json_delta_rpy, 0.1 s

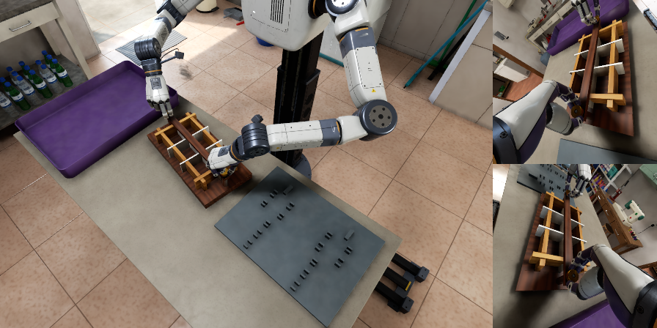R 473 -192 110, 0 0 -100, 57 82 0, 20, tips 14 29 124, 24 64 125, 7 64 125, -9 41 57, -21 41 52. L 535 159 110, 1 1 -100, -44 90 0, 19, tips 15 -30 124, 24 -64 125, 6 -65 125, -9 -41 57, -21 -40 52. Base. Camera 907 588 905, -44 -40 -80, -66 75 -1

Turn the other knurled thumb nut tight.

{"right": {"position": {"x": 0.6, "y": -0.1, "z": 0.0}, "rotation": {"roll": -0.1, "pitch": 0.3, "yaw": -11.1}, "grip": 0.05}, "left": {"position": {"x": 0.6, "y": 0.4, "z": -0.3}, "rotation": {"roll": 0.3, "pitch": 0.3, "yaw": -10.8}, "grip": 0.05}}
